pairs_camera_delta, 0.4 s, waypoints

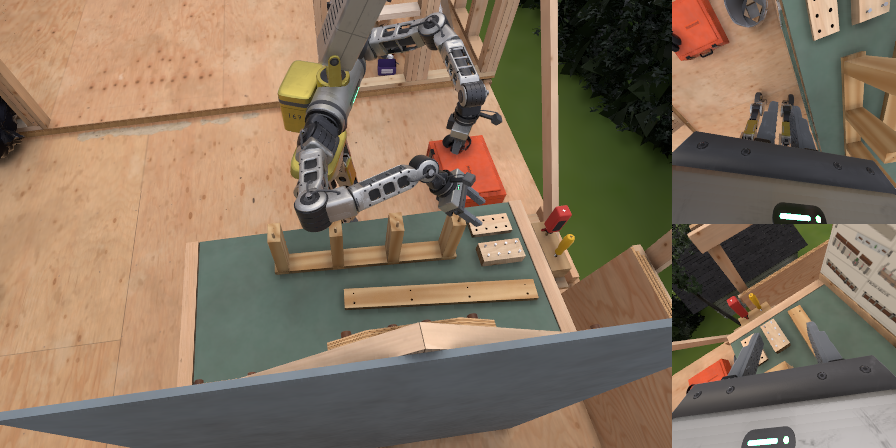R 378 -34 1148, 78 49 39, -28 82 -49, 62. L 374 -237 1334, 4 52 85, -43 78 -46, 18. Base. Camera 1317, -4 -52 -85

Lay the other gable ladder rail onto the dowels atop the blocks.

R: position x=+3 y=+19 z=+8 rotation rx=+0.4 ry=-3.3 rz=+0.9 grip=+21 | L: position x=+0 y=+0 z=+0 | base forward=+0 left=+0 turn_left=+0.0
